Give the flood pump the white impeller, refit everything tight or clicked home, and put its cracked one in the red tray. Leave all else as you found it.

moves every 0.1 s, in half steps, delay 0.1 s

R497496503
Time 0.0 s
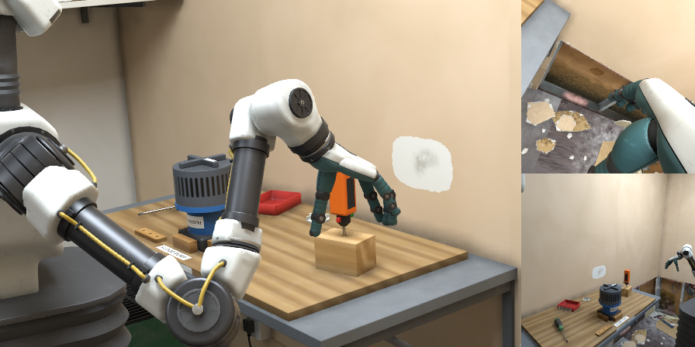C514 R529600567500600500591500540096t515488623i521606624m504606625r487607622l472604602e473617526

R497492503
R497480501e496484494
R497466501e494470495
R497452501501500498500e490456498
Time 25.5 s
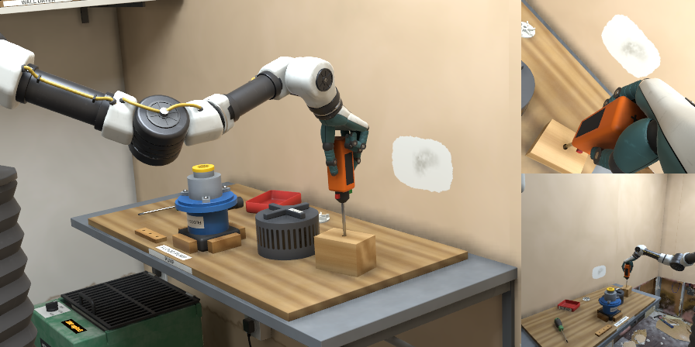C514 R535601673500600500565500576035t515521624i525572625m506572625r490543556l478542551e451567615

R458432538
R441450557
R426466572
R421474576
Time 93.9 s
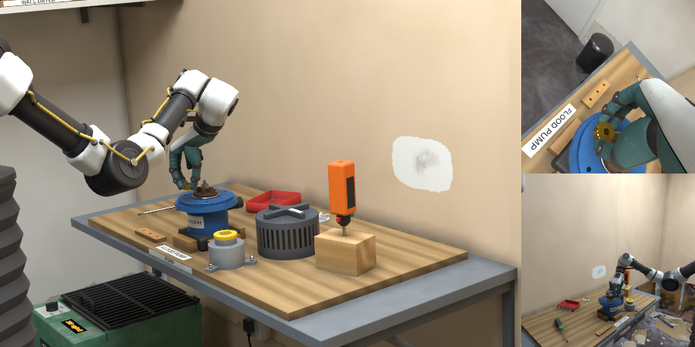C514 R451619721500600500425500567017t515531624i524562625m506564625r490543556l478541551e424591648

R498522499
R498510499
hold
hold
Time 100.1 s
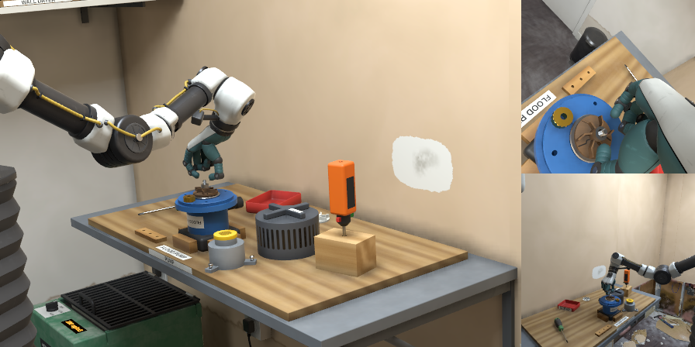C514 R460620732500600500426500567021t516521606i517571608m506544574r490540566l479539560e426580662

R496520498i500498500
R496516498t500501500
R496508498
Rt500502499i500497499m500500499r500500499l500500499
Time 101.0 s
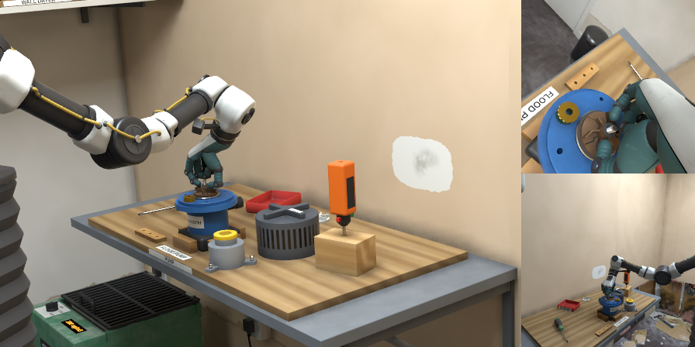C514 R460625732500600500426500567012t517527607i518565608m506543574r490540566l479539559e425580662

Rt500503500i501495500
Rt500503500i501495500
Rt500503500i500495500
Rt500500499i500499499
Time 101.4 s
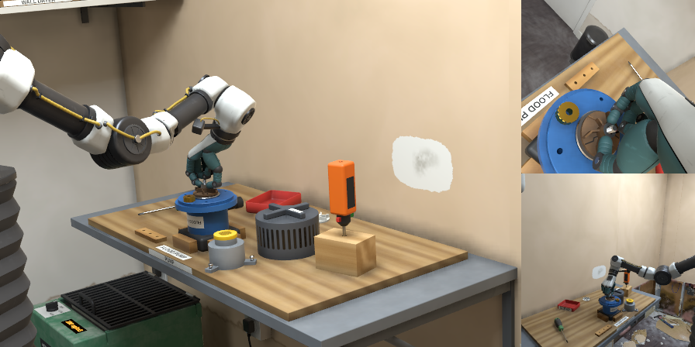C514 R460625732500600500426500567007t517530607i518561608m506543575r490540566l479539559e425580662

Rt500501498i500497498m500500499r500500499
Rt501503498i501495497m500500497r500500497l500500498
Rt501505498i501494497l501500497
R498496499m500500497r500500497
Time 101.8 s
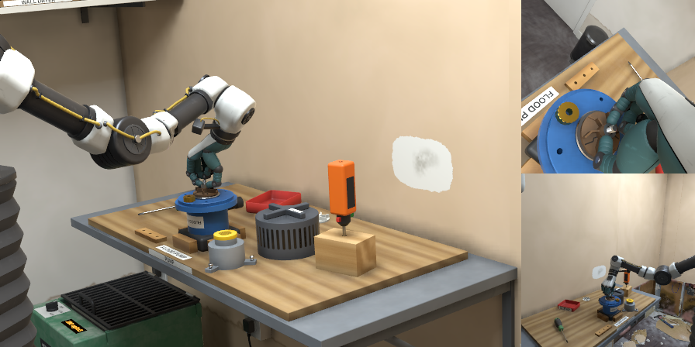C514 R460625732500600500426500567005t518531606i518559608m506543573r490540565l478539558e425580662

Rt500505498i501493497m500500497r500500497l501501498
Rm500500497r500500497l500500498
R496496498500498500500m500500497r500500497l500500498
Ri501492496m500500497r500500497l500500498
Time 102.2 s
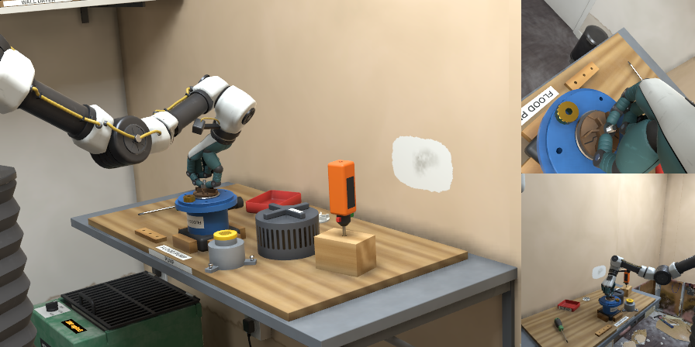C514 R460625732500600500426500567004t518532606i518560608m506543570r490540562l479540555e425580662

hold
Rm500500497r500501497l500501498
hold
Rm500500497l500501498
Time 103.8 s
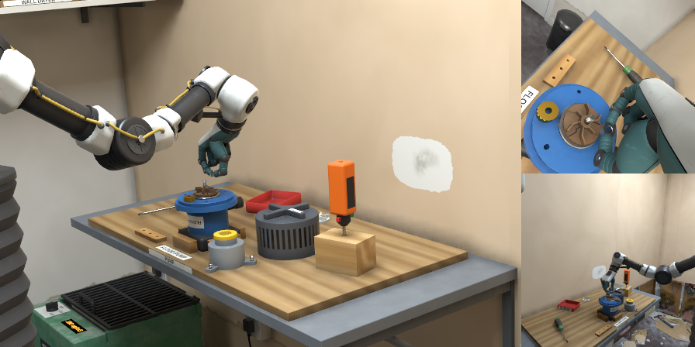C514 R467618733500600500446500584005t518532606i519559608m506545563r490543556l478542551e428581659

R525512503500534500500
R517526501501524498500
R509536500501512498500
R503540499
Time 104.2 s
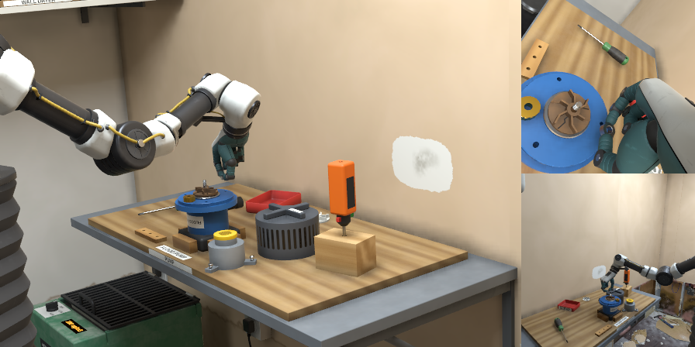C514 R473622734500600500467500594005t518532606i519559608m506545563r490543556l478542551e428583656

R498530499
R496520500
R496508498
hold
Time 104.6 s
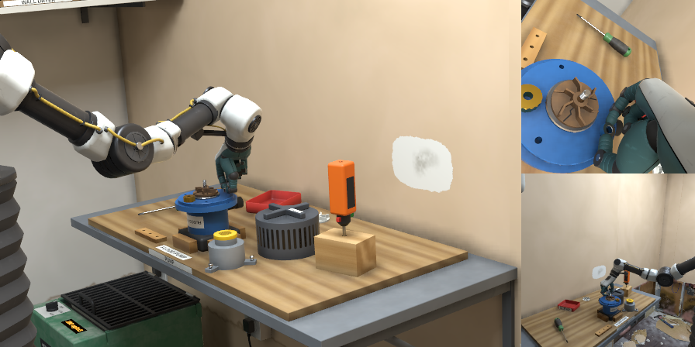C514 R473629734500600500468500595005t518532606i519559608m506545563r490543556l478542551e427583657

hold
R498498499500502500500
Rt500503499i501494497
Rt500501499i500498499
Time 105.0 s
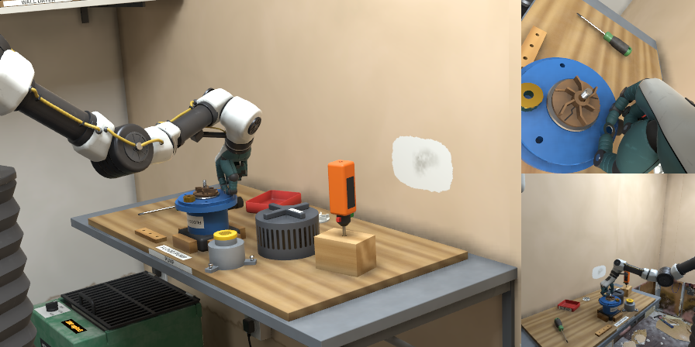C514 R473629734500600500469500595005t518532607i519559608m506545563r490543556l478542551e427584657

Rt500499500i500501500
Rt500497500i500503500
R496494498t500494500i500505500
R496480500t499491500i498510500m500499505r500498504l501498503
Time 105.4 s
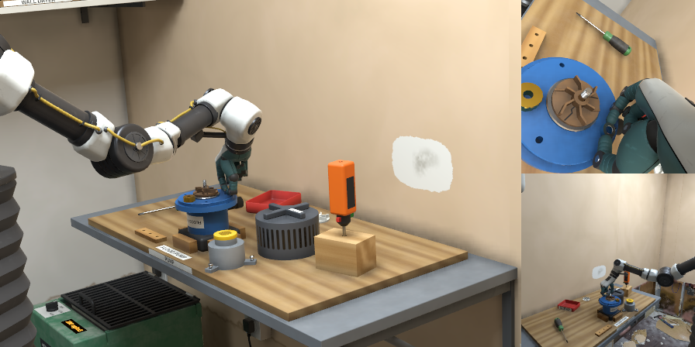C514 R474630734500600500469500595008t518530607i519561608m506545563r490543556l478542551e427584657

R496464498t499495500m500499506r500499504l500499503
R496450498t499499500i498504500m500500506r500498507l501498505
R490446498m500500506l500499503
R467456496500506500500i500499500m500499505r500500504
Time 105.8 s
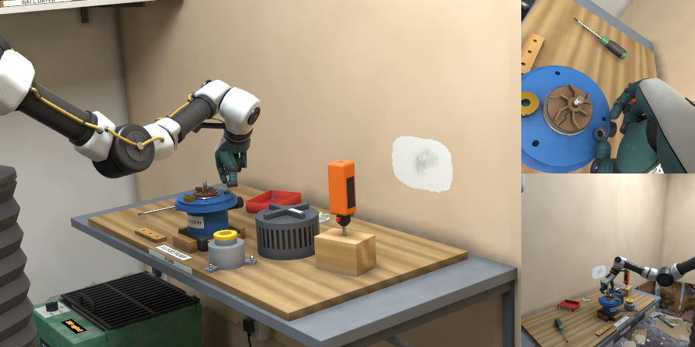C514 R473623734500600500469500595018t517524607i517570608m506544569r490541561l478540555e427583656

R443476490500514500500m500499504r500500502l500500502
R433508487500516500500r500500502
R443530490500514500500i500499499r500499502l501500503
R465536495
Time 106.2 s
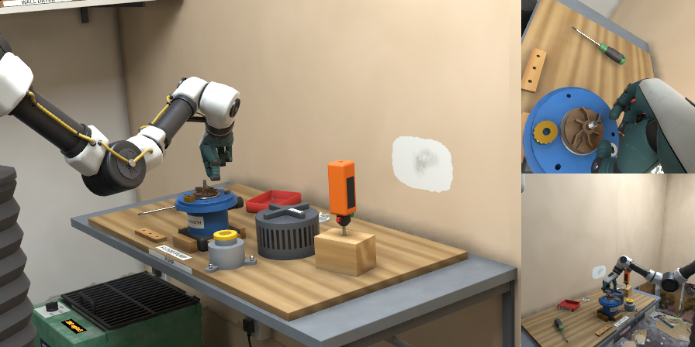C514 R462622732500600500478500598016t517525607i517569608m506543574r490540565l478539558e421593649

R485528500
R497518501
R498512499t501505500i501496501
R498504499
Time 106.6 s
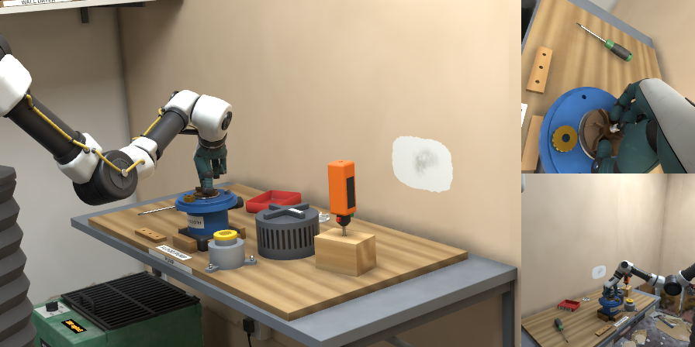C514 R461627732500600500479500598014t517526607i517567607m506543574r490540566l479539559e419595649

R496498498500502500500i501495500
Rt500498500i500495500
R498498499500500500500i500497500
R498498499t500500499i500499499
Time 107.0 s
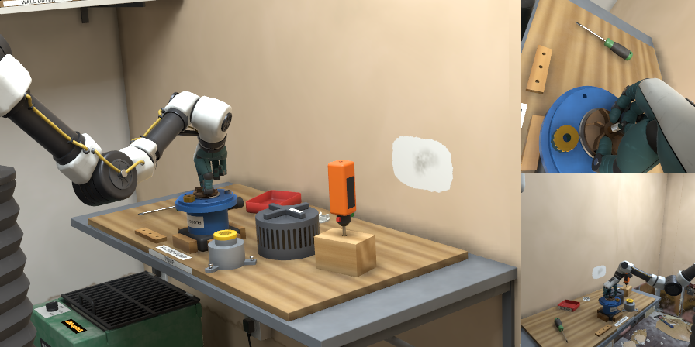C514 R460627732500600500480500598010t517528607i518563608m506543574r490540566l479539559e419595649

Rt500504498i500497498m500500497r500501498l500500498
Rt500507497i501495497r500500497
Rt500504498i501496498m500500497l501500497
Rt500502500i501496499m500500497r500500497
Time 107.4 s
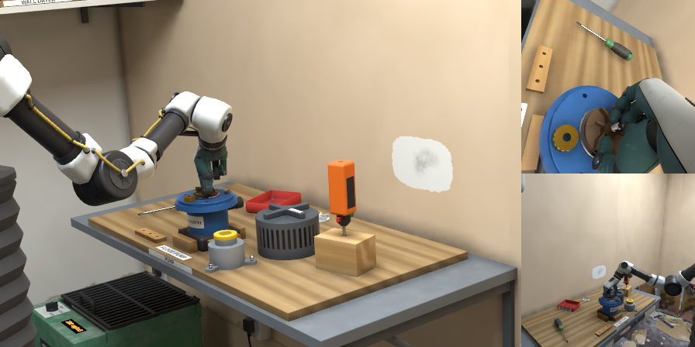C514 R461627732500600500480500598008t518530606i518562607m506543571r490540564l478540558e419595649

R498494499m500500497r500500497l501501498
R497490501m500500497l500500498
R496482500m500500497r500500497l500500498
R496472498
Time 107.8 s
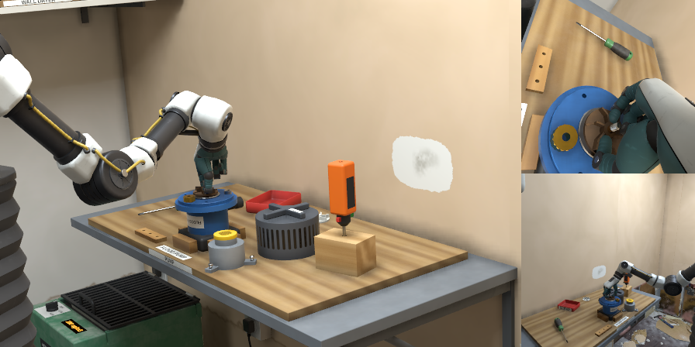C514 R461627732500600500480500598007t518530607i518562607m506544568r490540561l479540555e419595649

R498464499m500501497r500501498l500501498
R498462499
R498464499t499503498i500494498r500501499
R496470498r500501499l500501499
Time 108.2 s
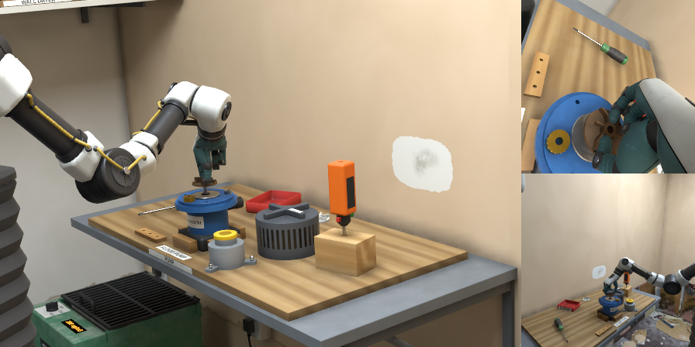C514 R461620732500600500480500598008t518530607i518562608m507545564r490541558l478541553e421593649

R498466499i501494498m500500499
R498450499r500501499
R498448499l500500499
R496468498
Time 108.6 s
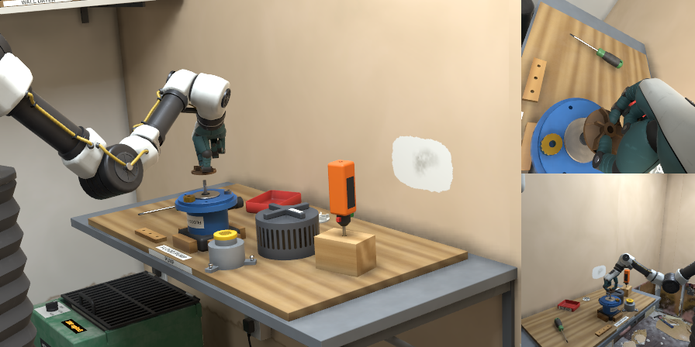C514 R461613732500600500480500598008t518530607i518562608m507545564r490542558l478542552e422592650

Rr499501499
hold
Rt499504498
Rm500501499r500501499 B500500501
Ri501493497 B504497508
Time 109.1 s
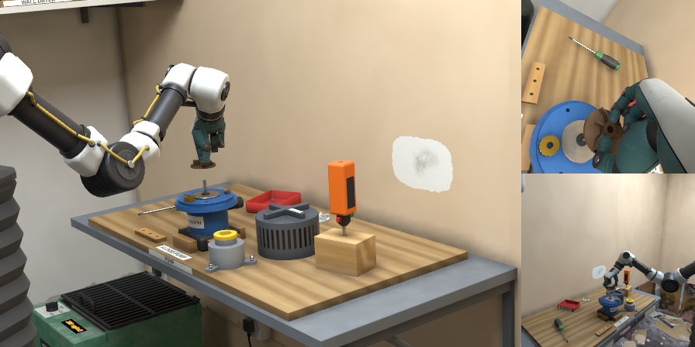C514 R461611732500600500480500598007t518531607i518562608m507545564r490543557l478541551e423591651

B511493520
B519488536
B525484549
Ri501494497 B531480560
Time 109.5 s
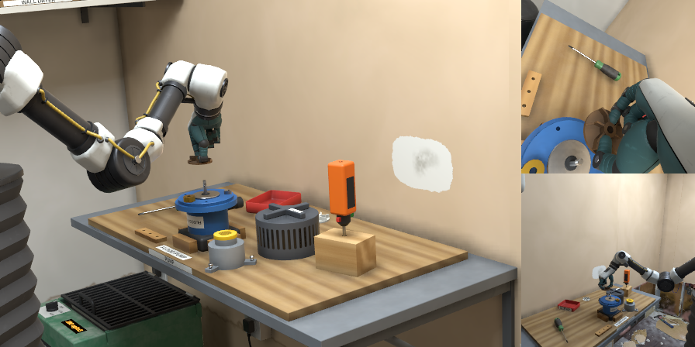C514 R458610744500600500472500596008t518530607i518561608m507545563r490543556l478541551e426591658

B536477568
B538476573
B538477574
B538478573
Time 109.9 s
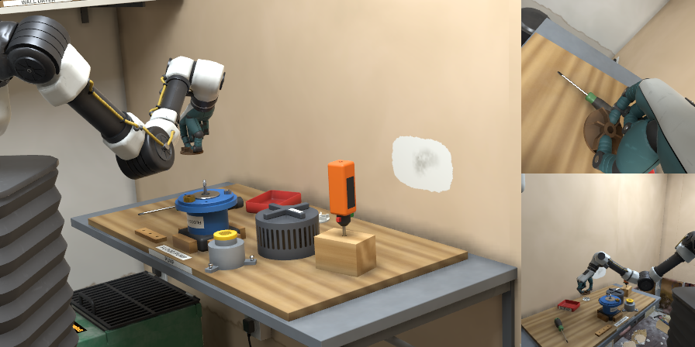C514 R449611778499600500454500589008t518530607i518561608m507545563r490543556l478541551e433591685

B536478569
B531481559
B525484549
B518489535
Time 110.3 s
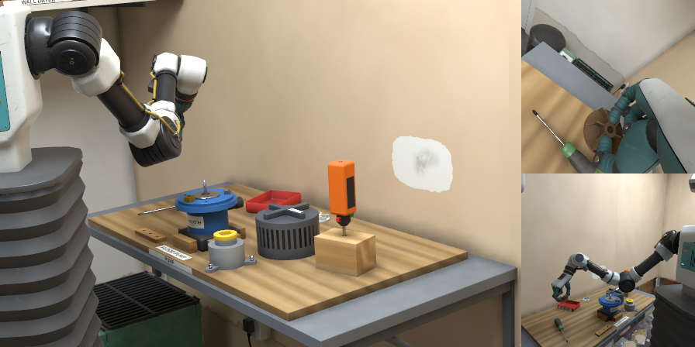C514 R432611808500600500437500578008t518530607i518561608m507545563r490543556l478541551e435591715

B511493521
hold
hold
hold
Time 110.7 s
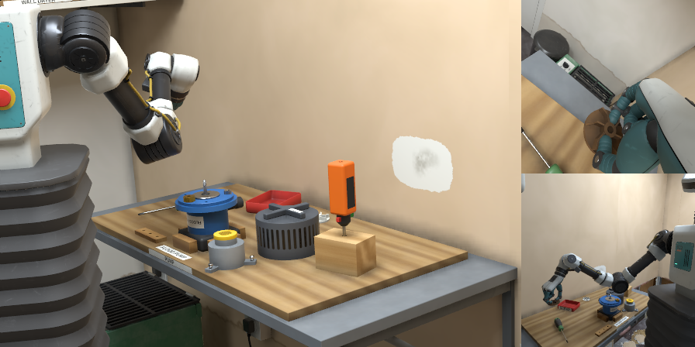C514 R427611815500600500433500575008t518530607i518561608m507545563r490543556l478541551e434591725

hold
hold
hold
hold
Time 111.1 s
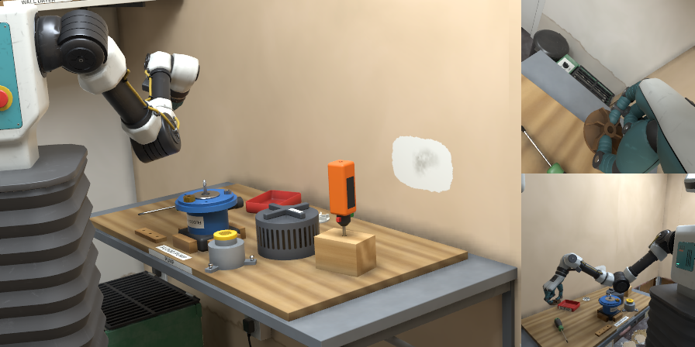C514 R427611814500600500433500575008t518530607i518561608m507545563r490543556l478541551e434591725

hold
hold
hold
hold
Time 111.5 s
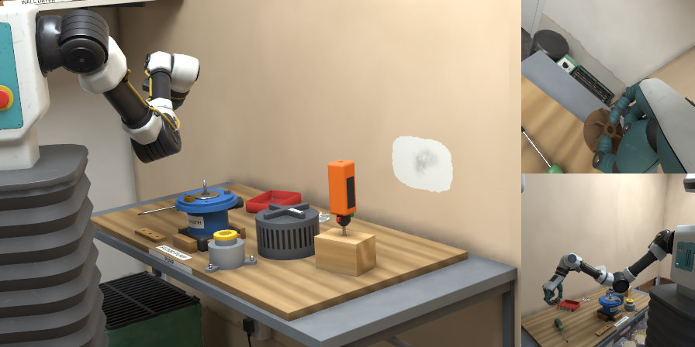C514 R427611814500600500433500575008t518530607i518561608m507545563r490543556l478541551e434591725

R526508492500506500500
R555520485500514500500
R581532477500520500500
R590536475500524500500
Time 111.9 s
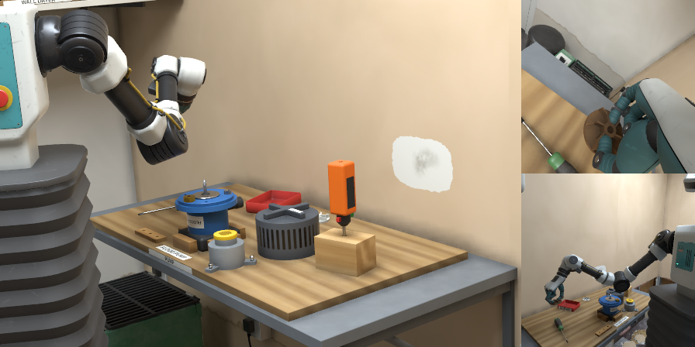C514 R434614813500600500438500578008t518530607i518561608m507545563r490543556l478541551e438592722

R597540474501526498500
R597540476501524498500
R597540476501524498500
R597540476500524500500
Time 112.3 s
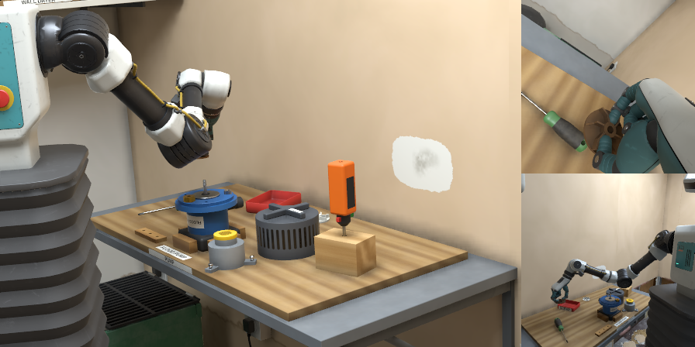C514 R453623808500600500452500588008t518530607i518561608m507546563r490543556l478541551e451591713

R597540474502526501500
R597538474503526499500
R596538473501524498500
R595538475500524500500
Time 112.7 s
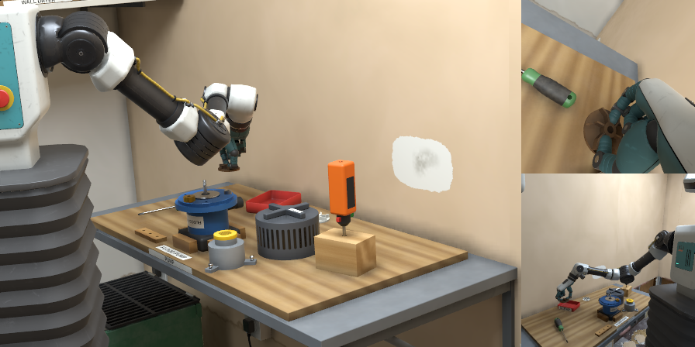C514 R476632803500600500470500595008t518530607i518561608m507546563r490543556l478541551e464587703

R595540475500524500500
R591538478501524498500
R578532478501520498500
R556522484501516498500t498505497i501493496
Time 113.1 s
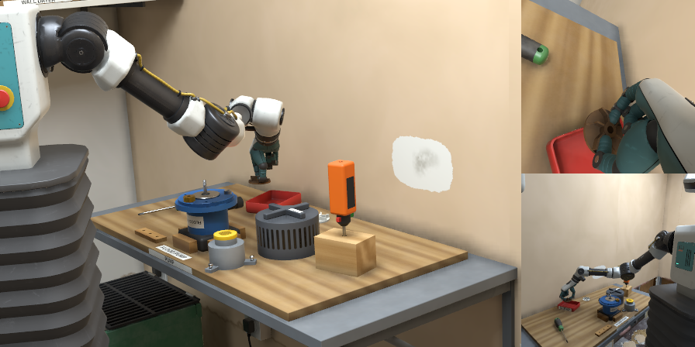C514 R493640799500600500484500599008t518530607i518561608m507546563r490543556l478541551e467585702

R531510490
hold
hold
hold
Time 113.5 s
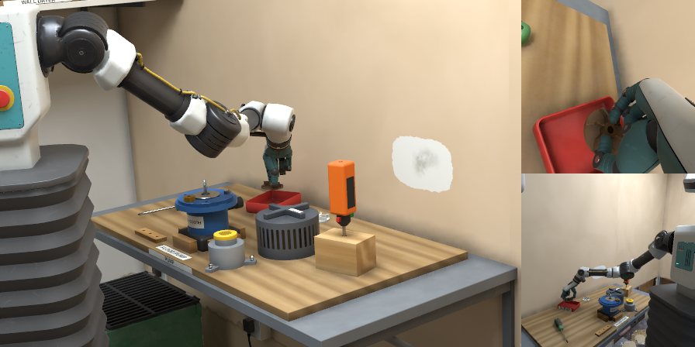C514 R499643797500600501490499599008t518531607i518561608m507545563r490543556l478541551e468584702

hold
R498518499
R500538500
R498548499499500502500
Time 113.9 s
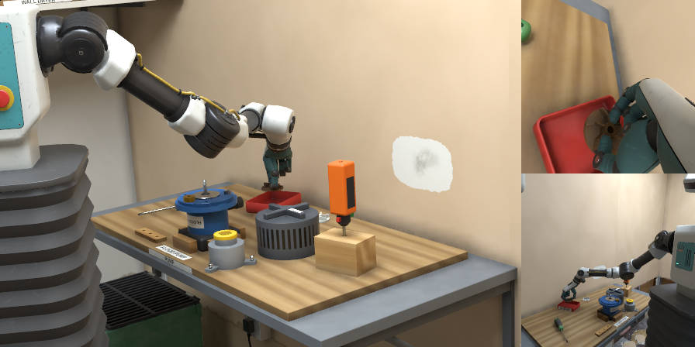C514 R499645797500600501489500599008t518531607i518561608m507545563r490543556l478541551e467584702

R496544498
R498534499
R496526498
R497516497
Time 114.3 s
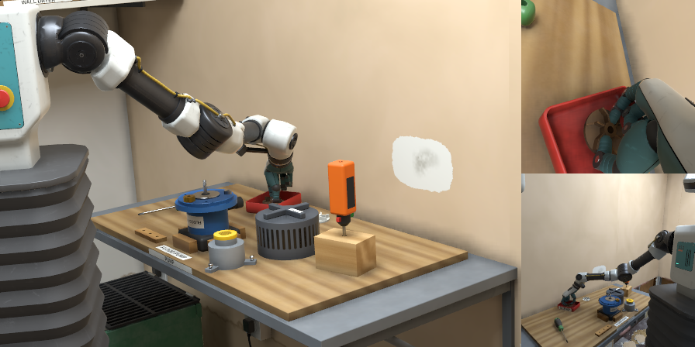C514 R499654798499600500489500599008t518531607i518561608m507545563r490543556l478541551e463585707

R497508497
R497502497
R497500497t498504498i501493497
Rt498505497
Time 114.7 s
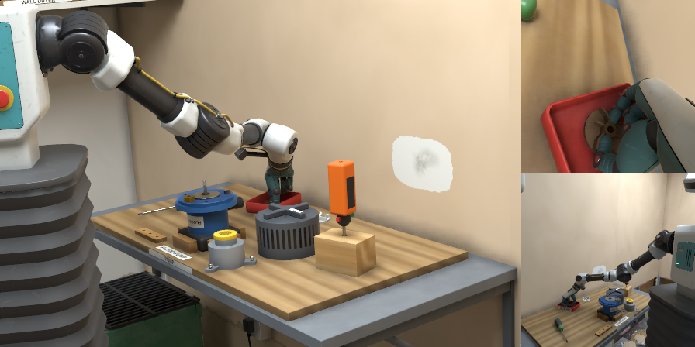C514 R499656798500600501489499599008t518531607i518562608m507545563r490543556l478541551e462586709

Ri502492496
hold
R498496499500500500500
hold
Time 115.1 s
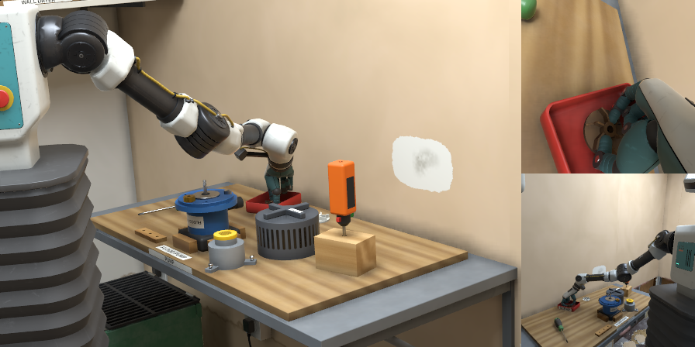C514 R499656798500600501489499599008t518531607i518562608m507545563r490543556l478541551e462586709

R496496498
hold
hold
R497498497t499502499i500497499
R496500494498498499500t500499500i500501500
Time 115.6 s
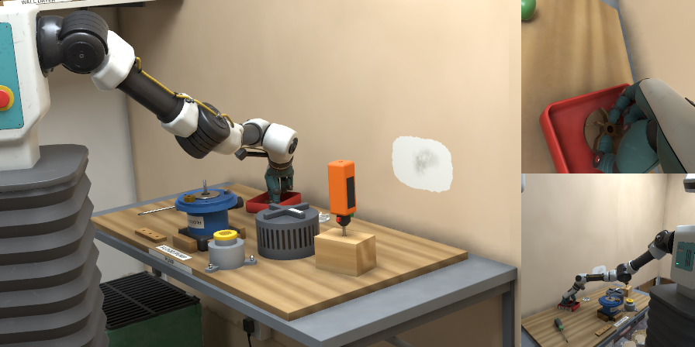C514 R499656798500600501489499599008t518531607i518562608m507545563r490543556l478541551e462586709

R496490494t500497500i500503500
R497478497t500496501i500504500
R499464497t500497500
R501456494t500498500
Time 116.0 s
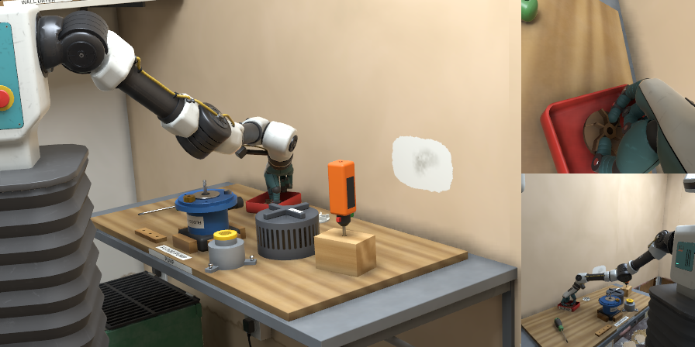C514 R499653798500600500489500599013t518527607i518565608m507545563r490543556l478541551e463585707

R511458481500502500500i500501500m500500501r500500501
R524464467500504500500i499501500m500499505r500500503l501499504
R539476448500508500500m500499506r500498505l500499503
R551486431502508501500i499501500m500500506r500496505l501498506
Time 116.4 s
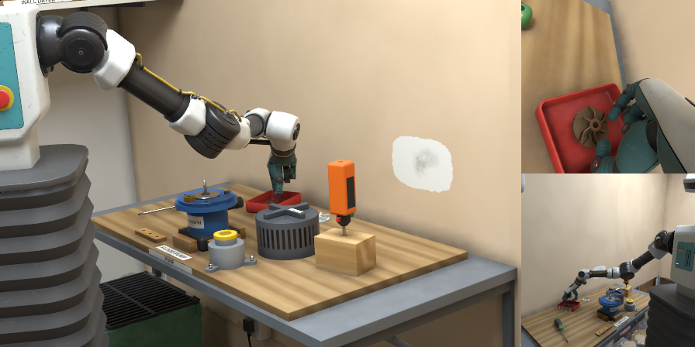C514 R503647793500600500490500600014t518526607i518566608m507545566r490543558l478541553e468584702

R559494419502510501500m500500506r500498505
R562496416500510500500t499499500i500501500m500499505r500499505l501499504
R565496415500510500500m500499504
R565496415499510502500i500501499
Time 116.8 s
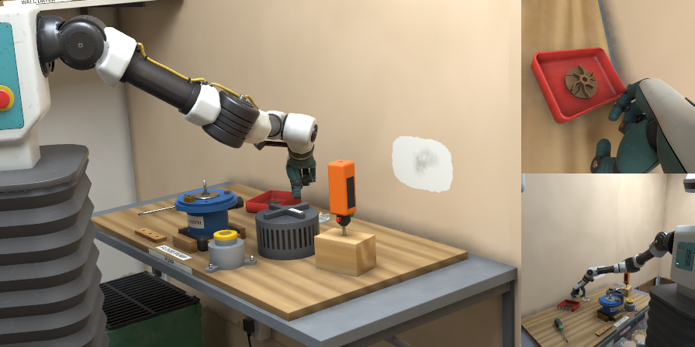C514 R515647778500600500497500600015t517526607i517567608m507544573r490540565l479539558e479577687

R556496425500508500500l500500501
R545496439498506499500i500501500
R526496463498504499500
R509496484
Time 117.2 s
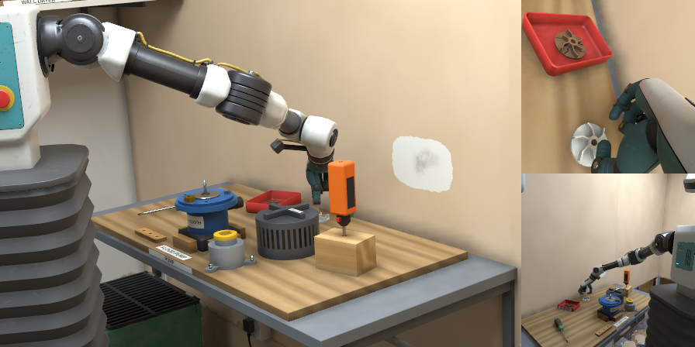C514 R526647764500600500503500600016t517525607i517569608m506544574r490540566l478539560e487564679

hold
R496496500500500500500
hold
R496496498
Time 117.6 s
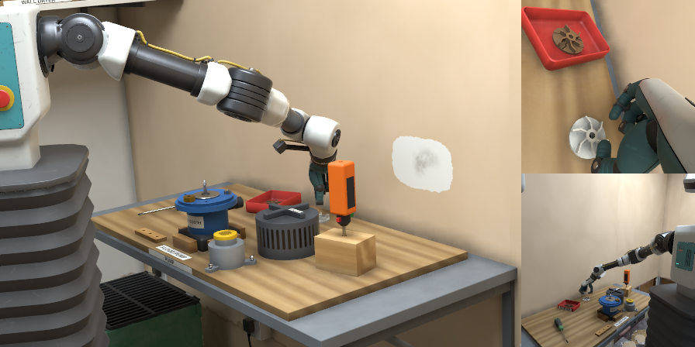C514 R527647763500600500503500600016t517525607i517569608m506544574r490540566l478539560e487563679

R496504498
R495534496
R493556497i500499500
R492552499
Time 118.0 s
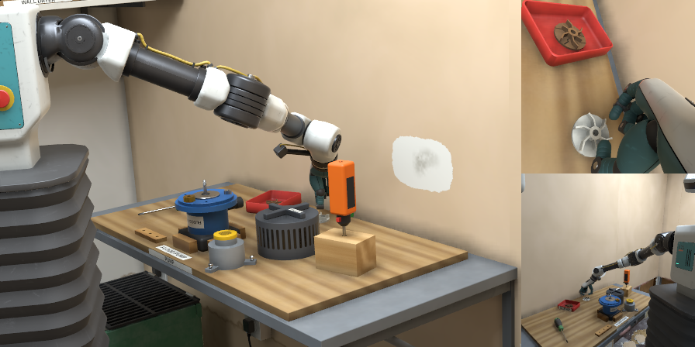C514 R527653763500600500503500600016t517525607i517568608m506544574r490540566l478539560e484570681

R495528502t500506500i500495500
R496510500i500495500
Ri501495500
Rt500497499i500495500
